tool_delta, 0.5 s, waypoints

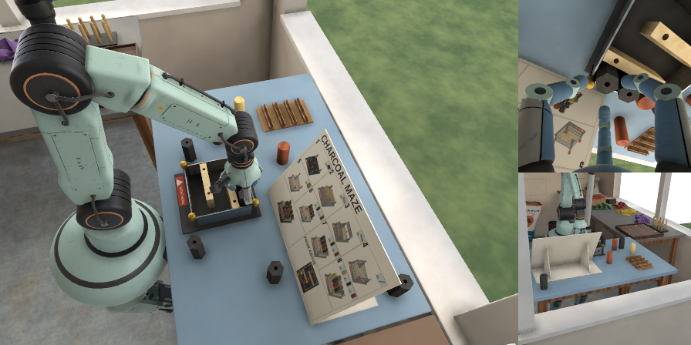R -30 799 464, 2 100 2, -24 -2 97, 51, tips 0 -33 146, 29 17 146, -29 17 146. Base. Camera 932, 1 84 55, 100 -1 0

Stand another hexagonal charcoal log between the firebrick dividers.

R500498500500500500499t500499500i500500500m500500500 B497435500
